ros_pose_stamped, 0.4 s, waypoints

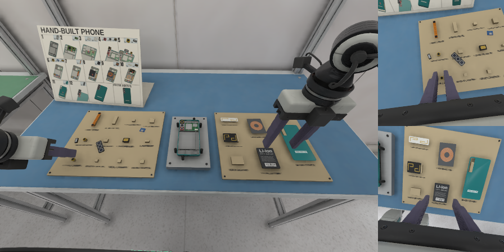R 399 -248 99, 0 1 -100, 1 -100 -1, 66. L 375 388 44, 44 0 -90, 1 -100 1, 17. Base. Head 2 50. Camera 147 3 457, 65 2 -76, 3 -100 0
right_pose: {position: {x: 0.3994, y: -0.2478, z: 0.0991}, orientation: {x: -1.000, y: -0.007, z: 0.001, w: 0.003}}
right_gripper: {position: 0.0662}
left_pose: {position: {x: 0.3754, y: 0.3881, z: 0.0443}, orientation: {x: 0.975, y: 0.006, z: 0.224, w: 0.001}}
left_gripper: {position: 0.0172}
base: {forward: 0.0000, left: 0.0000, turn_left: 0.000}
head: {pan: 0.035, tilt: 0.865}

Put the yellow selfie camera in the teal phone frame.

right_pose: {position: {x: 0.3997, y: -0.2481, z: 0.0992}, orientation: {x: -1.000, y: -0.007, z: 0.001, w: 0.003}}
left_pose: {position: {x: 0.3756, y: 0.3891, z: 0.0249}, orientation: {x: 0.974, y: 0.031, z: 0.224, w: -0.009}}
